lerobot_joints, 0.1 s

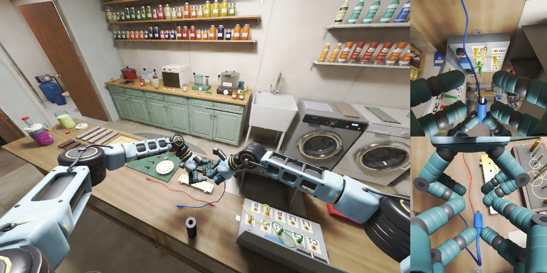R joints 80 17 -90 84 -93 50 -103, 516 109 252, 15 57 -80, 98 -22 3, 27, tips 19 -22 131, 19 22 131, -19 9 128, -19 -9 128. L joints 76 46 -96 74 -45 64 -1, 518 140 201, -12 -72 -69, 98 -18 1, 24, tips 19 20 109, 19 -20 109, -19 -20 109, -19 20 109. Torso joints 874. Base. Camera 140 27 730, 77 25 -59, 30 -95 0
{"right_j1.pos": 80.4, "right_j2.pos": 16.7, "right_j3.pos": -90.3, "right_j4.pos": 83.9, "right_j5.pos": -93.1, "right_j6.pos": 49.8, "right_j7.pos": -102.6, "right_grip.pos": 24, "right_thumb_x.pos": 18.5, "right_thumb_y.pos": -21.7, "right_thumb_z.pos": 131.2, "right_index_x.pos": 18.6, "right_index_y.pos": 21.8, "right_index_z.pos": 131.3, "right_middle_x.pos": -18.6, "right_middle_y.pos": 9.1, "right_middle_z.pos": 127.7, "right_ring_x.pos": -18.6, "right_ring_y.pos": -9.1, "right_ring_z.pos": 127.9, "left_j1.pos": 76.4, "left_j2.pos": 45.8, "left_j3.pos": -96.1, "left_j4.pos": 73.7, "left_j5.pos": -45.2, "left_j6.pos": 63.8, "left_j7.pos": -1.0, "left_grip.pos": 21, "left_thumb_x.pos": 18.6, "left_thumb_y.pos": 20.0, "left_thumb_z.pos": 108.9, "left_index_x.pos": 18.6, "left_index_y.pos": -20.1, "left_index_z.pos": 109.0, "left_middle_x.pos": -18.6, "left_middle_y.pos": -20.0, "left_middle_z.pos": 108.9, "left_ring_x.pos": -18.6, "left_ring_y.pos": 20.1, "left_ring_z.pos": 108.9, "t1.pos": 873.7, "forward.pos": 0.0, "left.pos": 0.0, "turn_left.pos": 0.0}

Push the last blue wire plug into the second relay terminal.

{"right_j1.pos": 80.5, "right_j2.pos": 16.7, "right_j3.pos": -90.3, "right_j4.pos": 84.0, "right_j5.pos": -93.1, "right_j6.pos": 49.9, "right_j7.pos": -102.5, "right_grip.pos": 24, "right_thumb_x.pos": 18.5, "right_thumb_y.pos": -21.6, "right_thumb_z.pos": 131.3, "right_index_x.pos": 18.6, "right_index_y.pos": 21.8, "right_index_z.pos": 131.3, "right_middle_x.pos": -18.6, "right_middle_y.pos": 1.9, "right_middle_z.pos": 124.1, "right_ring_x.pos": -18.6, "right_ring_y.pos": -1.9, "right_ring_z.pos": 124.4, "left_j1.pos": 83.1, "left_j2.pos": 53.1, "left_j3.pos": -104.8, "left_j4.pos": 83.9, "left_j5.pos": -55.8, "left_j6.pos": 57.9, "left_j7.pos": 9.9, "left_grip.pos": 21, "left_thumb_x.pos": 18.6, "left_thumb_y.pos": 19.6, "left_thumb_z.pos": 108.7, "left_index_x.pos": 18.6, "left_index_y.pos": -20.2, "left_index_z.pos": 108.9, "left_middle_x.pos": -18.6, "left_middle_y.pos": -20.2, "left_middle_z.pos": 108.8, "left_ring_x.pos": -18.6, "left_ring_y.pos": 20.2, "left_ring_z.pos": 109.0, "t1.pos": 872.9, "forward.pos": 0.0, "left.pos": 0.0, "turn_left.pos": 0.0}
